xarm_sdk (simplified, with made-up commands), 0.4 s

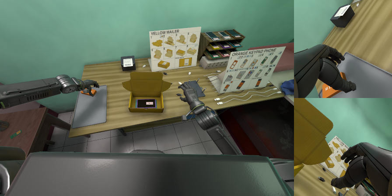R 455 -187 154, 68 18 -71, 69 18 70, 50, tips 12 8 105, 17 71 105, 3 71 105, -10 71 102, -23 73 92. L 516 358 80, 1 -1 -100, -98 19 -1, 60, tips 13 -3 105, 18 -76 106, 3 -76 105, -11 -76 102, -23 -77 91. Base. Head 1 57. Camera 122 2 610, 54 1 -84, 1 -100 0
right.set_servo_cartesian([455.0, -187.3, 153.7, 135.4, 0.0, 104.7])
right.set_gripper_position(531)
right.move_thumb(12.4, 7.7, 104.8)
right.move_index(17.5, 70.7, 105.3)
right.move_middle(3.2, 70.6, 105.1)
right.move_ring(-10.4, 71.0, 102.0)
right.move_little(-23.3, 72.7, 91.8)
left.set_servo_cartesian([515.9, 358.3, 80.5, -179.5, -0.7, -100.9])
left.set_gripper_position(635)
left.move_thumb(12.5, -3.1, 104.8)
left.move_index(17.6, -75.9, 105.5)
left.move_middle(3.3, -75.9, 105.3)
left.move_ring(-10.8, -76.4, 101.9)
left.move_little(-23.4, -77.3, 90.9)
base.move(0.0, 0.0, 0.0)
head.move(0.8, 57.1)

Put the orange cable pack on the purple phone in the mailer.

right.set_servo_cartesian([455.4, -187.1, 153.5, 135.4, 0.0, 104.7])
right.move_thumb(12.5, 8.0, 104.8)
right.move_index(17.5, 71.4, 105.4)
right.move_middle(3.2, 70.6, 105.5)
right.move_ring(-10.4, 70.9, 101.9)
left.set_servo_cartesian([548.1, 419.8, 50.0, -178.7, -0.2, -105.0])
left.set_gripper_position(636)
left.move_thumb(12.6, -3.4, 104.9)
left.move_index(17.6, -75.7, 105.7)
left.move_middle(3.3, -76.1, 105.3)
left.move_ring(-10.8, -76.3, 101.9)
left.move_little(-23.4, -77.4, 91.1)
base.move(0.0, 0.1, 0.0)
head.move(0.7, 57.1)
